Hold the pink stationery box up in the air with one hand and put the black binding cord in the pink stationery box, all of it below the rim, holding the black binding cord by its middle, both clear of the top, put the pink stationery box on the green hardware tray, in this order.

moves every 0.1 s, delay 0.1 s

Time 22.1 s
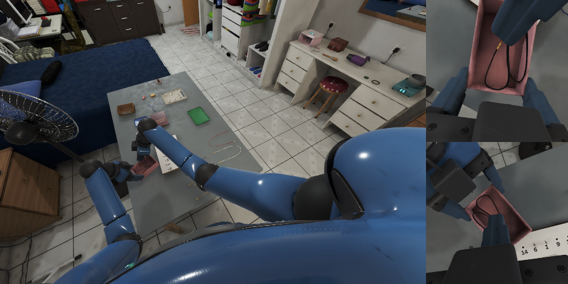C555 R406670342455588485468500595000e495628302 L399687332529590533576500434077e427651249

R505519506
R504520505
R502521503
R499520500
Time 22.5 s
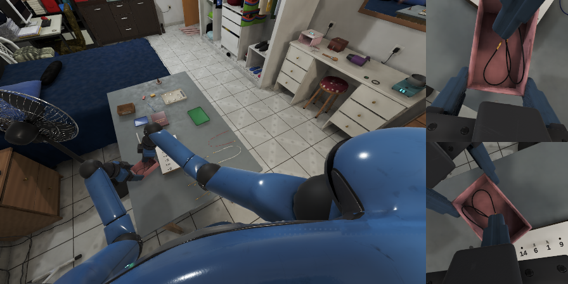C555 R408679345455588485468500595000e496629302 L399687332529590533576500434077e427651249

R498518498
R499511498
R500503499
hold
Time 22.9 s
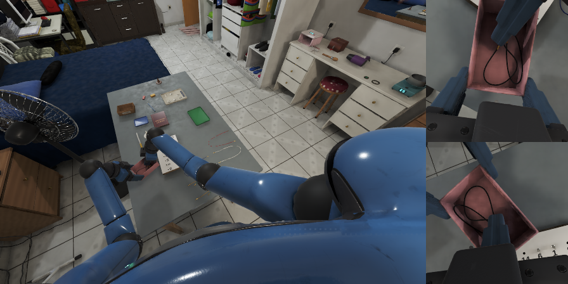C555 R408686344455588485468500595000e496629303 L399687332529590533576500434077e427651249

hold
R500500500500500500516
hold
hold
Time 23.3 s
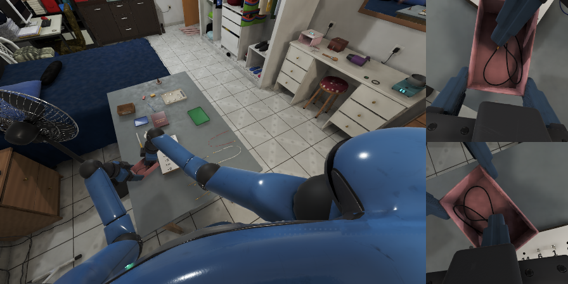C555 R408686344455588485468500595000e496629303 L399687332529590533576500434077e427651249

hold
hold
hold
R500498500
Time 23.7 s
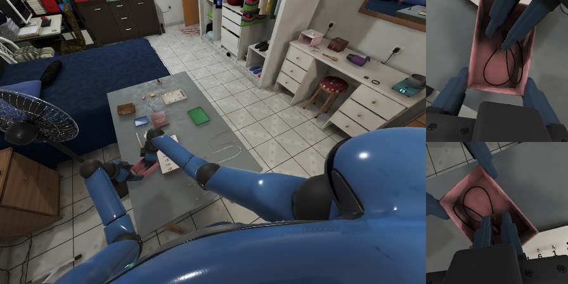C555 R408686344455588485468500595016e496629303 L399687332529590533576500434077e427651249

R502489500
R504479501
R510471505
R516467509
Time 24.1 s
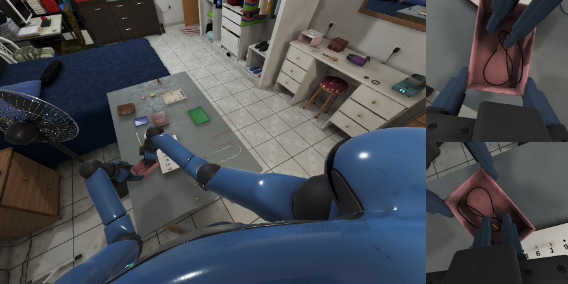C555 R408682345455588485468500595016e497629302 L399687332529590533576500434077e427651249

R522470515
R525475518
R523481517
R517486513
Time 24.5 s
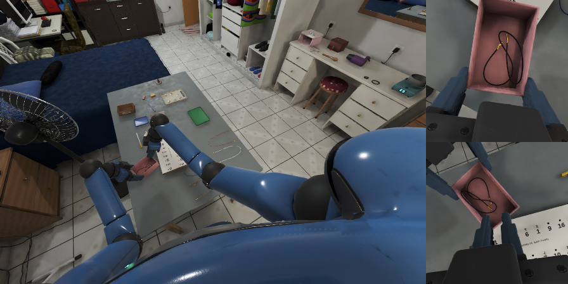C555 R417669351455588485468500595016e501631305 L399687332529590533576500434077e427651249

R509492506
hold
hold
R500500500
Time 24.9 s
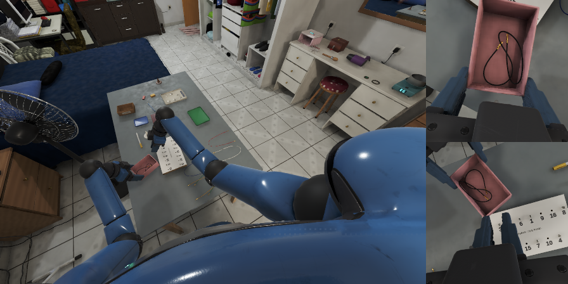C555 R422665354455588485468500595016e502631306 L399687332529590533576500434077e427651249

hold
B502499494
B505497483
B508494470
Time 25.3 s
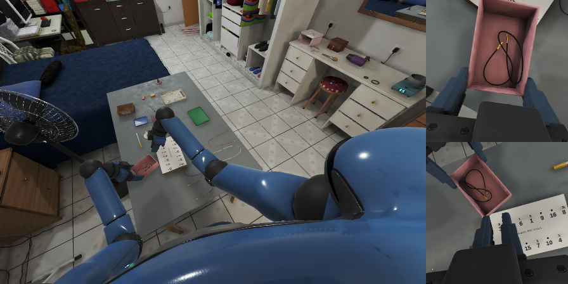C555 R422665354455588485468500595016e503631307 L399687332529590533576500434077e428651249

B511492459
B514490449
B516488441
B517487434
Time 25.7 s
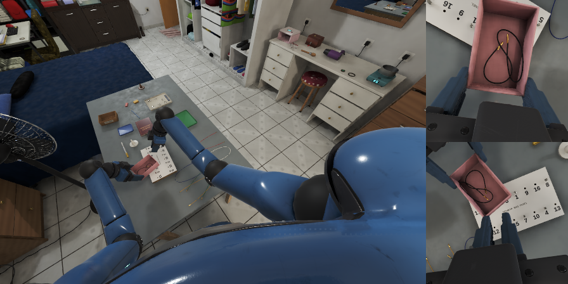C555 R422665354455588485468500595016e503631307 L399687332529590533576500434077e428651249

B518486429
B519485425
B520485424
B520485425
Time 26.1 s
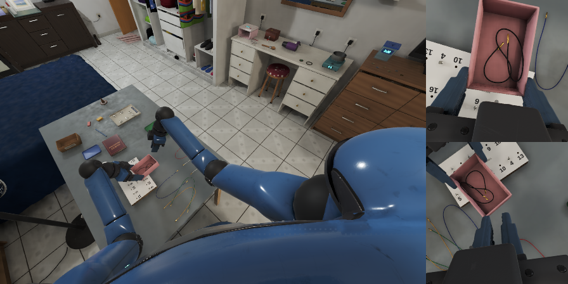C555 R422665354455588485468500595016e503631307 L399687332529590533576500434077e428651249

B519486427
B518487433
B516488440
B514490448
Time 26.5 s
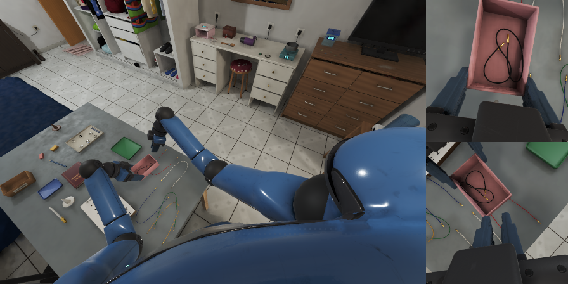C555 R422665354455588485468500595016e502631306 L399687332529590533576500434077e427651248

B511492458
B508494469
B505497481
hold
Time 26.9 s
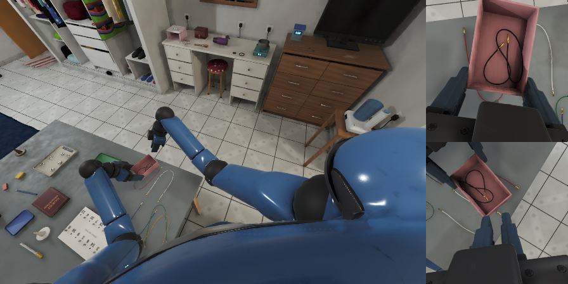C555 R422665354455588485468500595016e502631306 L398687332529590533576500434077e427651248

hold
hold
hold
hold
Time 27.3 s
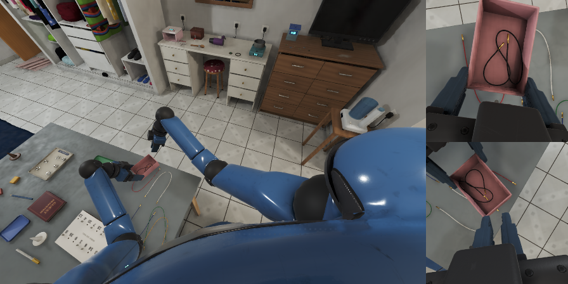C555 R422665354455588485468500595016e503631307 L399687332529590533576500434077e428651249

L500500501500499500500
L496500502500496500500
L492500502500492500500
L487500503500488500500
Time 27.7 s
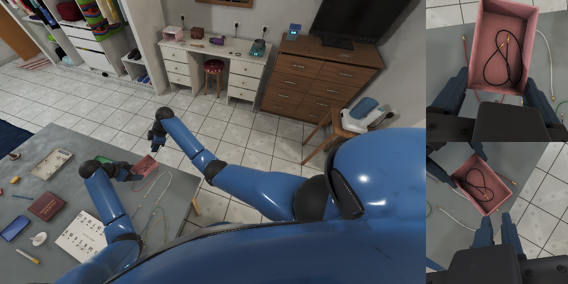C555 R422665354455588485468500595016e502631306 L398687332528590534577500436077e427651249

L484500505500486500500
L482500506500484500500
L482501506500483500500
L482501507500482500500
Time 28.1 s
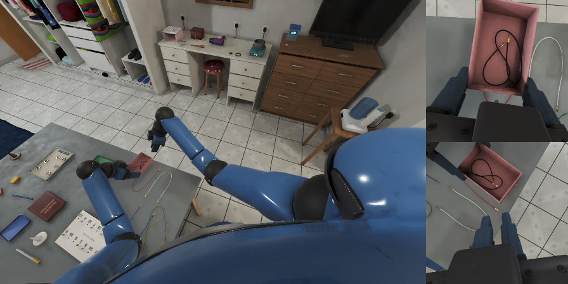C555 R422665354455588485468500595016e502631307 L391687335520590539589500454077e426650249

L482500506500483501500
L481500506501483501500
L481500505501483500500
L481500505500483500500
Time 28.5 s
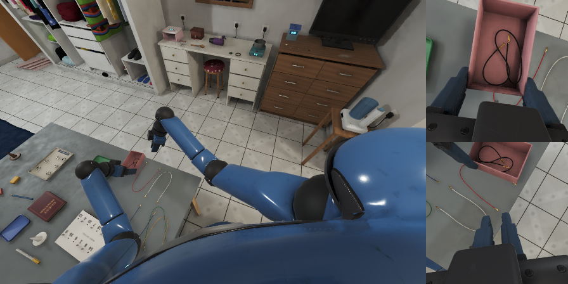C555 R422665354455588485468500595016e502631307 L383688337509590543598500479077e426650250

L481501505500482500500
L482501505500482500500
L482500505500483500500
L482500505500483500500
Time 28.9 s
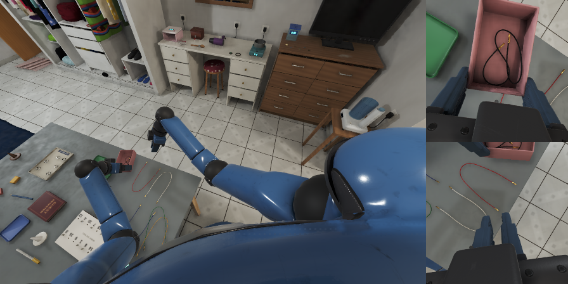C555 R422665354455588485468500595016e502631306 L375688340498590544600500506077e424649251

L482500505500483501500
L482501505500483501500
L482501505500483500500
L481500504500483500500
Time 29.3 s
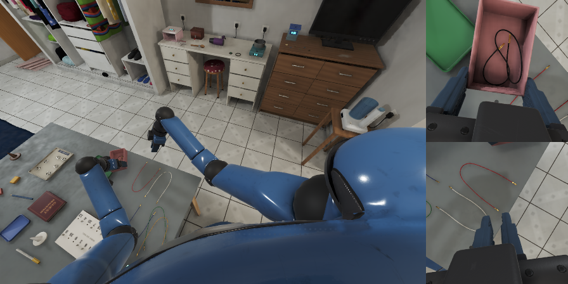C555 R422665354455588485468500595016e502631307 L367689342486590542595500532077e422648254

L482500504500483500500
L482500504500483500500
L482501504500483500500
L482500504500483501500
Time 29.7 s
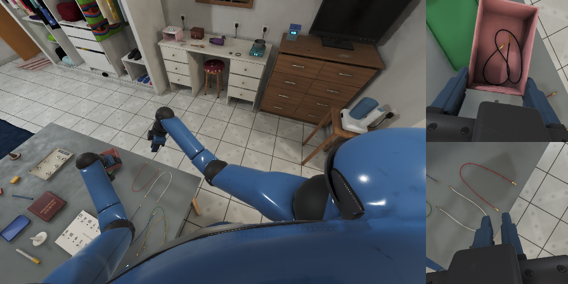C555 R422665354455588485468500595016e502631307 L358689344476590536583500555077e420646259

L482500504500483501500
L482500504500483500500
L482500503500482500500
L483500503500482500500
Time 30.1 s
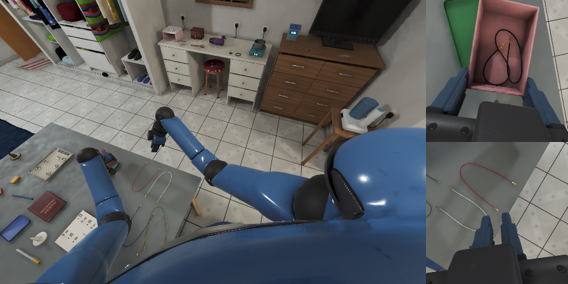C555 R422665354455588485468500595016e502631307 L350690346467590529566500575077e416642264

L484501503500483500500
L485502503500483500500
L487505502500484500500
L489513502500489500500
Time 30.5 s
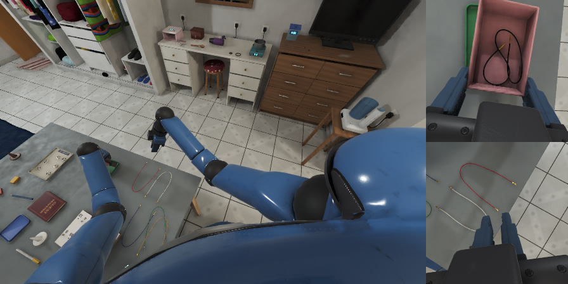C555 R422665354455588485468500595016e502631307 L343691347461590519543500590077e412637271

L490521502500493501500
L494525501
L499525500
L501520499
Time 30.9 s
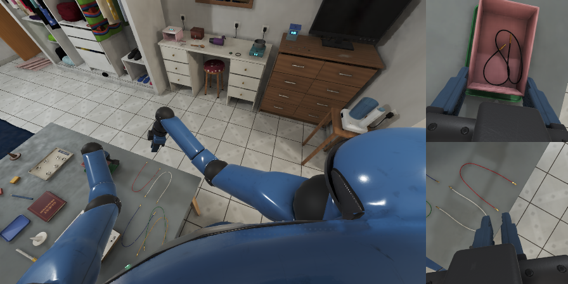C555 R422665354455588485468500595016e502631306 L339699348458590513532500595077e409633276

L501513500
L500506500
L500502500
hold
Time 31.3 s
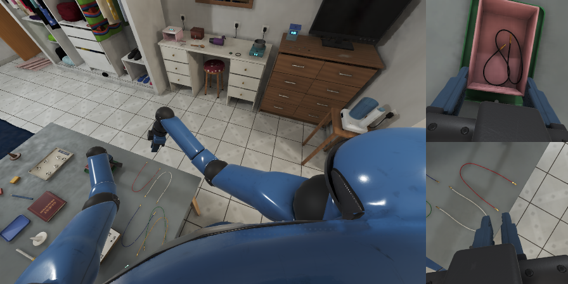C555 R422665354455588485468500595016e502631307 L339706348458590514532500595077e408631277

hold
L501500499500500499516
hold
hold
hold
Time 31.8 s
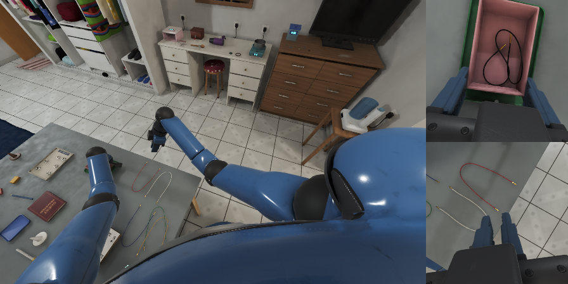C555 R422665354455588485468500595016e502631307 L339706348459590514532500595077e408632277

hold
hold
L501494500
L503486499
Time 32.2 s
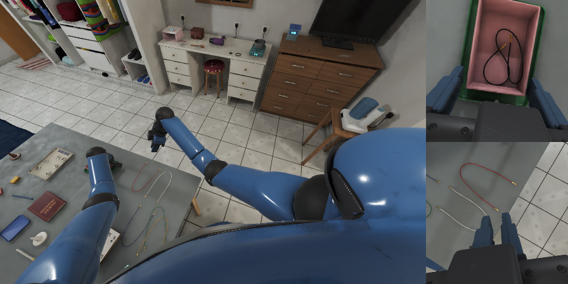C555 R422665354455588485468500595016e502631306 L339706348459590514532500595093e408631277

L505476498
L507467498
L509462498
L509461497
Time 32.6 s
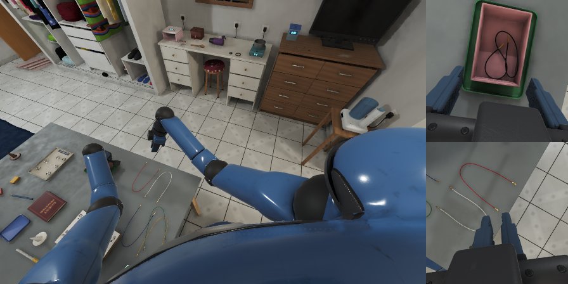C555 R422665354455588485468500595016e502631307 L341696348459590514532500595093e410635274

L507465497
L505472498
L504482499
L502492499
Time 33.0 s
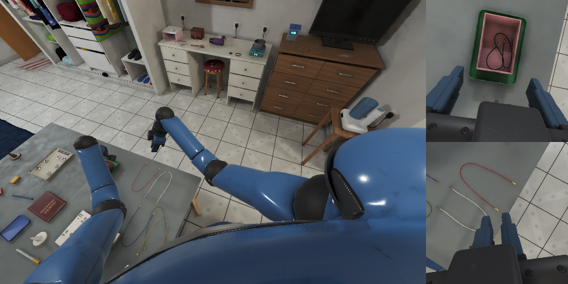C555 R422665354455588485468500595016e502631307 L344681347459590514532500595093e412637272

hold
hold
hold
hold
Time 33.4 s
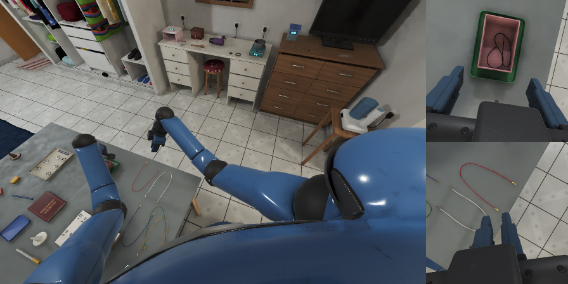C555 R422665354455588485468500595016e502631307 L345679346459590514532500595093e413637272

hold
hold
hold
hold
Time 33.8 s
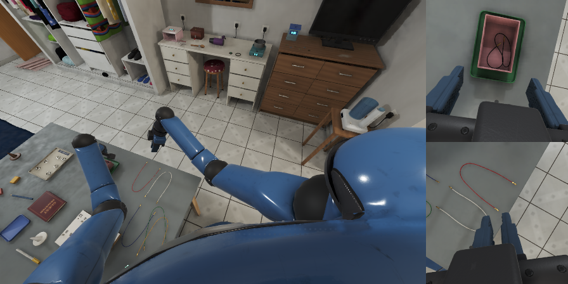C555 R422665354455588485468500595016e502631307 L345679346459590514532500595093e413637272

hold
hold
hold
hold
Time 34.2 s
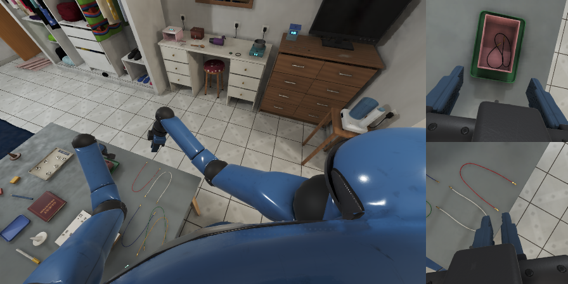C555 R422665354455588485468500595016e502631307 L345679346459590514532500595093e413637272

done
